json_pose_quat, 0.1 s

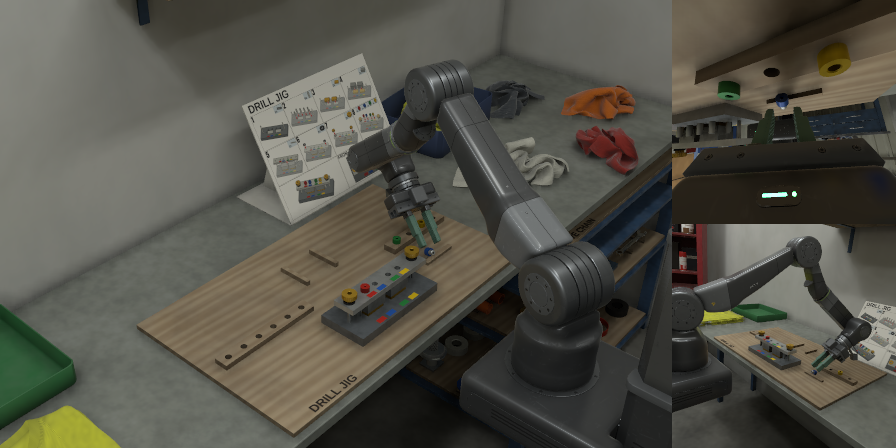R 490 -202 50, -72 24 -65, -31 -95 0, 27. Base. Camera -458 1136 1163, 56 -62 -55, -74 -68 0
{"arm": {"position": [0.490, -0.202, 0.050], "rotation": [0.065, -0.898, 0.144, 0.412], "gripper": 0.027}, "base": [0.000, 0.000, 0.000]}

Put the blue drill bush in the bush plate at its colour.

{"arm": {"position": [0.491, -0.202, 0.043], "rotation": [0.063, -0.901, 0.136, 0.407]}}
